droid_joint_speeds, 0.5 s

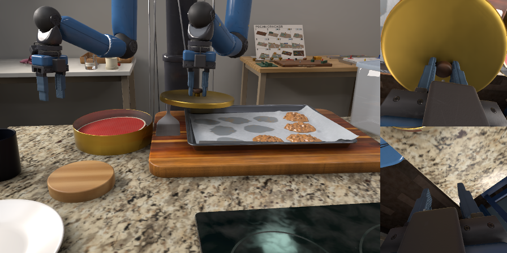R joints 37 -2 118 0 -109 -97, 358 -429 111, 9 -7 -99, 86 -50 11, 52. L joints -32 3 115 0 -112 30, 397 19 125, 8 -5 -100, -3 -100 5, 30. Torso joints 845. Base. Camera 1324 -80 369, -93 8 -36, 8 100 0

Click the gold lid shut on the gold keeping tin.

[0.00, 0.00, -0.01, 0.00, 0.00, 0.00, 0.44, -0.14, 0.18, -0.23, 0.00, 0.01, 0.15, 1.00, 0.000, 0.000, 0.000, 0.000]
